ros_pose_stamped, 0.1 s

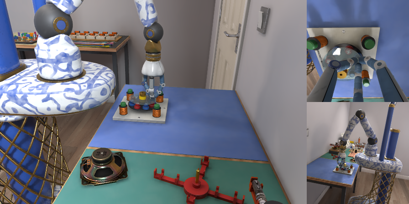R 356 158 64, 0 -1 -100, 86 -51 0, 4, tips 0 -9 146, 10 6 147, -8 6 146. Base. Camera 457 -748 471, -10 90 -44, 99 11 1
pose: {position: {x: 0.3558, y: 0.1579, z: 0.0639}, orientation: {x: 0.869, y: 0.495, z: 0.000, w: 0.003}}
gripper: {position: 0.0042}
thumb: {thumb_x: 0.0000, thumb_y: -0.0093, thumb_z: 0.1456}
index: {index_x: 0.0096, index_y: 0.0055, index_z: 0.1467}
middle: {middle_x: -0.0079, middle_y: 0.0060, middle_z: 0.1458}
base: {forward: 0.0000, left: 0.0000, turn_left: 0.000}

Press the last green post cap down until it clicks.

pose: {position: {x: 0.3526, y: 0.1639, z: 0.0617}, orientation: {x: 0.868, y: 0.496, z: 0.000, w: 0.002}}
gripper: {position: 0.0083}
thumb: {thumb_x: 0.0000, thumb_y: -0.0133, thumb_z: 0.1476}
index: {index_x: 0.0100, index_y: 0.0052, index_z: 0.1468}
middle: {middle_x: -0.0110, middle_y: 0.0057, middle_z: 0.1469}
base: {forward: -0.0001, left: 0.0003, turn_left: 0.001}
